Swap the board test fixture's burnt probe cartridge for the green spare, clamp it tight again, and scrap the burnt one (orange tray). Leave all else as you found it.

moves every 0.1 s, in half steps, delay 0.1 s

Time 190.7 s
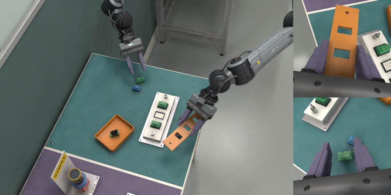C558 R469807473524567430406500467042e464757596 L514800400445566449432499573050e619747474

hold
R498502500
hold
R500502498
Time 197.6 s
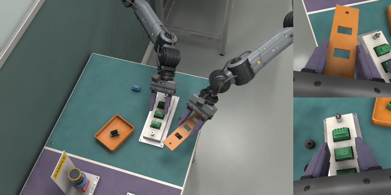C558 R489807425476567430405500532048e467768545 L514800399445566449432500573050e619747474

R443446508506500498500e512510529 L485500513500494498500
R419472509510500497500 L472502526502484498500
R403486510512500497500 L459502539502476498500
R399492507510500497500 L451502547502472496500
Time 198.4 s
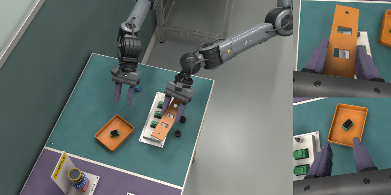C558 R453795429479578440405500533040e481774547 L498801415465567435413501549050e604750480

R431492505508500499500e493490459 L453518543498474500500
R454496505506500498500e490490469 L466532534496480500500
R478498503 L483536519496488500500
R494500500 L495536508
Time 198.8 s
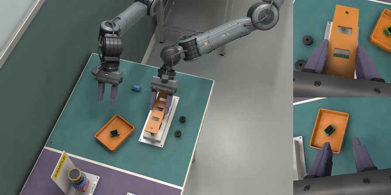C558 R439794430481581444405500532040e481772538 L489805423476566428405501532050e588748486

L502522502
L502506500
hold
hold
L500504500
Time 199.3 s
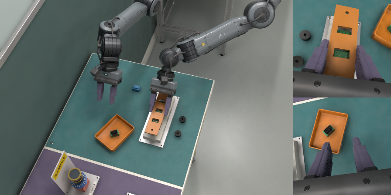C558 R439794430481581445405500533040e481772538 L489809424477565428405501532050e585748489

L500508498
L498510500
L498510500
L500510500
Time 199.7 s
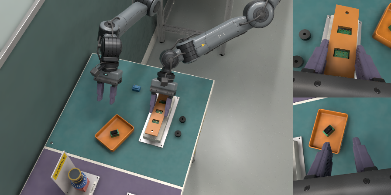C558 R439794430481581445405500533040e481772538 L489811423477566428405501532050e584748489

L500510500
L500510500
L500508500
L500504500
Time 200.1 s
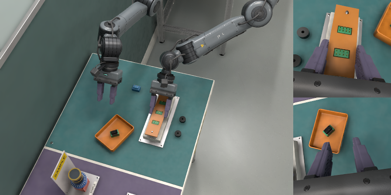C558 R439794430481581445405500533040e481772538 L489813423477565428405501532050e583748490

hold
hold
L500500500
hold
hold
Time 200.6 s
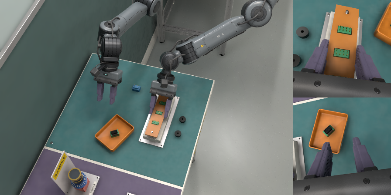C558 R439794430481581445405500533040e481772538 L489813423477565428405501532050e582748490

hold
L500500500500500500519
hold
hold
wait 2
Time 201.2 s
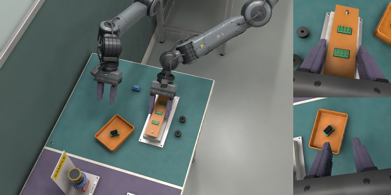C558 R439794430481581445405500533040e481772538 L489813423477565428405501532065e582748490

hold
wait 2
L502478504
L505454508
L516432507
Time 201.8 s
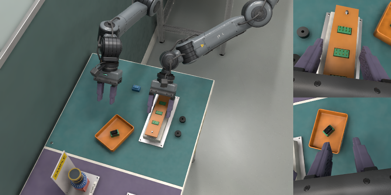C558 R439794430481581445405500533040e481772538 L489811424477566428405501532069e584748490

R504500498502500500500 L528424504
R525502492508498499500 L555442494
R547506481516494499500 L581468481
R572512471522490497500 L598484472502500500500
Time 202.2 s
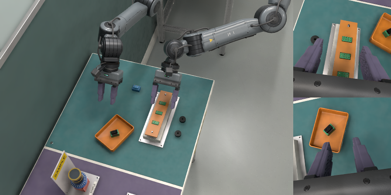C558 R441794429481583447405499532040e482772536 L495797425477565428405501532069e596749483

R586514466528488498500 L598490472
R593512464530486498500 L598492474e594516498
R595512462530486496500 L598490474e592514506
R597512462532486494500 L596492474e588512510
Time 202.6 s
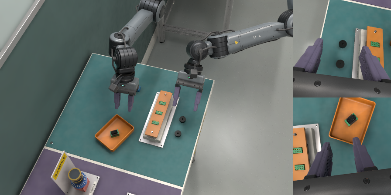C558 R459797422487592463403495523040e487768523 L517794419476566429405501532069e618753480

R597512464530486494500 L596492474e585508514
R595510464530484494500 L596492474500500502500e583508520
R594512466529484492500 L596490474e578506525
R596514468525488492500 L592490474e570504527
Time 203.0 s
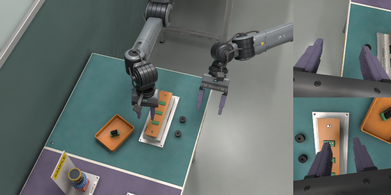C558 R480799414494599484401496510040e494760507 L538792413476566429405500532069e637755483

R594522472520490493500 L586492478e562502526
R585536482512494497500 L567496482e547502523
R573548491504498498500 L547496487e531500516
R544550499 L522498495e516500507
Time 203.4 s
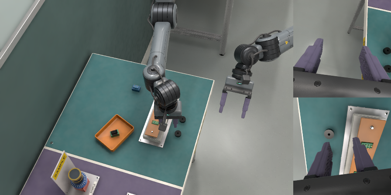C558 R501805407500600500400500503040e499750495 L557790408476566429405500532069e651756488

R516542499500500500500 Le506500502
R502526500 L498500500
hold
hold
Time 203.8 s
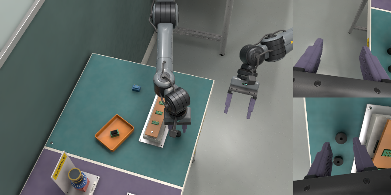C558 R507814407500600501400500502040e500748494 L560790407476566429405500532069e653756489

hold
R500516500
R500532500
R500538500
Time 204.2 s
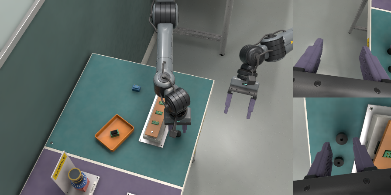C558 R507815407500600500400500502040e499748494 L560790407476566429405500532069e653756489

R500534500
R500526500
R500520500498500500474
R500512500
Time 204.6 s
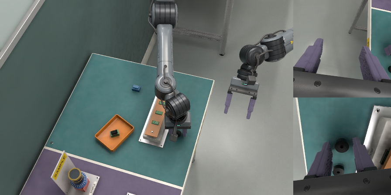C558 R507822407500600500400500502040e499747493 L560790407476566429405500532069e653756489

R500506500
hold
hold
hold
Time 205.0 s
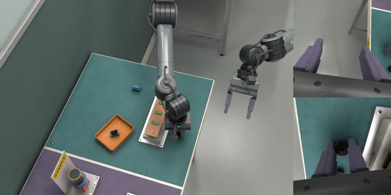C558 R507824407500600500400500502024e499747492 L560790407476566429405500532069e653756489

hold
hold
R500480500
R500456500
R500434500e509512511
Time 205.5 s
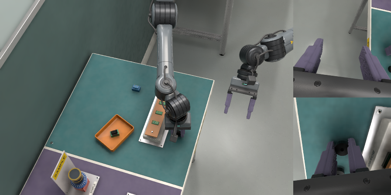C558 R507822407500600499400500502024e499747493 L560790407476566429405500532069e653756489

R496422500e513510509
R476426498e506502500
R454438495e494492494
R430462493e477486488
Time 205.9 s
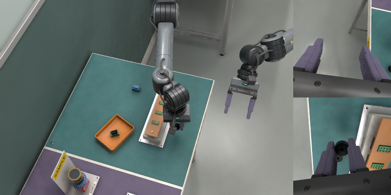C558 R505807407500600499400500502024e500749495 L560790407476566429405500532069e653756489

R416488492e463482488
R416506492 L500500500
R428512491
R456524495
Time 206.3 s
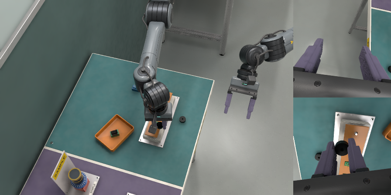C558 R488803406500600500400500502024e493746492 L560790407476566429405500532069e653755489

R482530499
R498522502
hold
R500500498
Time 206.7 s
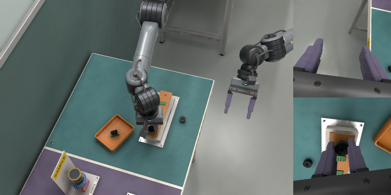C558 R482808405500600500400500502024e489744492 L560790407476566429405500532069e653755489

hold
hold
R500504500
R500508500
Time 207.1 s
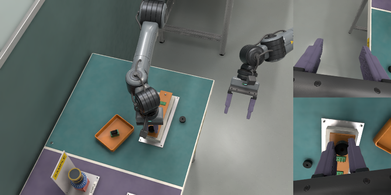C558 R482808405500600500400500502024e489744492 L560790407476566429405500532069e653755489

R500508498
R500508498
R500508500
R500506500
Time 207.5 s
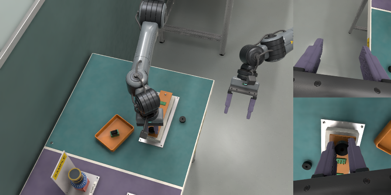C558 R482810405500600500400500502024e488743491 L560790407476566429405500532069e653755489

R498502500500500498500
R500502500
hold
hold
R500502500500544500500
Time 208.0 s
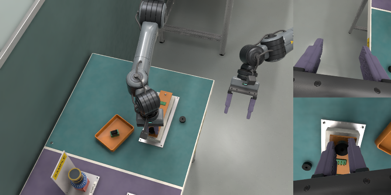C558 R483810405500600500400500502024e488743491 L560790407476566429405500532069e653755489

R498502500500588500500
R500502500500602500500
R500502500500604500500
R500502500500606498500
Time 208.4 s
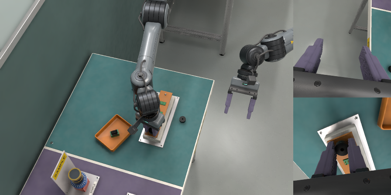C558 R483810405500600500420500560024e491746493 L560790407476566429405500532069e653755489

R500502500500606498500
R500502500500604500500
R500502500500604500500
R500502498500606498500
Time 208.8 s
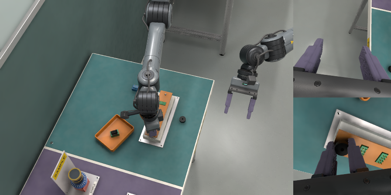C558 R482810405500600500486500599024e494748494 L560790407476566429405500532069e653755489

R500502498500606500500
R500502498500604500500
R500502498500604500500e519484485
R500502498500604500500
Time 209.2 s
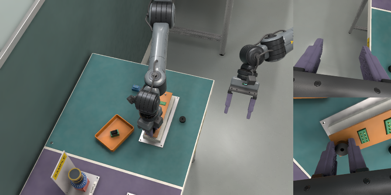C558 R483810405500600500561500579024e497747493 L560790407476566429405500532069e653755489

R500502498500606500500
R500502498500606500500
R500502498500604500500
R498502498500604500500
